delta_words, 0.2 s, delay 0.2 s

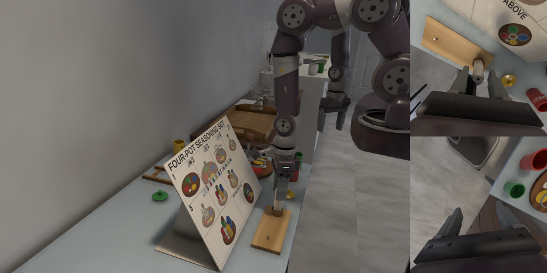R 508 410 1142, 0 100 0, -97 0 -24, 76. L 231 490 787, 1 100 0, 5 0 100, 44. Base. Camera 582, 0 37 93, 100 -1 0

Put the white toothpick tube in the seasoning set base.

R right 1 L right 1 down 3 tipaway 0 B500500500
